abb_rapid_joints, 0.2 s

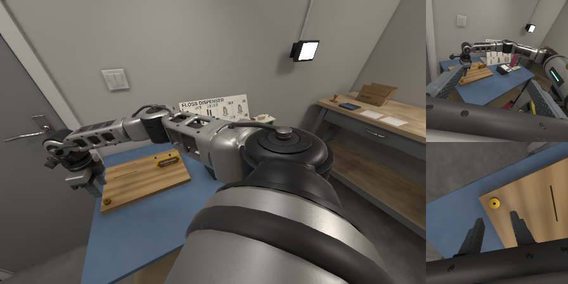R joints 80 23 -92 52 -93 80 -11, 582 -198 111, 0 0 -100, 65 -76 0, 44. L joints 41 55 6 102 -44 89 -32, 375 247 496, 7 -98 -16, -99 -8 7, 110. Torso joints 471. Base. Head -66 37. Camera 76 -79 558, 33 -73 -60, -91 -41 0
T_ROB_R: MoveAbsJ [80.0,23.1,-92.4,52.2,-93.4,79.6,-10.5], vmax, fine, tool0;
T_ROB_R: g_MoveTo 44.0;
T_ROB_L: MoveAbsJ [40.9,54.7,6.1,101.9,-44.2,88.9,-32.2], vmax, fine, tool0;
T_ROB_L: g_MoveTo 110.0;
Set_torso [470.7];
Set_base [0.0,0.0,0.0];
Set_head [-65.9,36.8];

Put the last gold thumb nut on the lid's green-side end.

T_ROB_R: MoveAbsJ [79.6,21.4,-92.4,49.9,-93.5,79.1,-12.1], vmax, fine, tool0;
T_ROB_L: MoveAbsJ [40.9,54.7,6.1,102.0,-44.2,88.9,-32.1], vmax, fine, tool0;
Set_base [-0.2,0.0,0.0];
Set_head [-65.7,36.8];
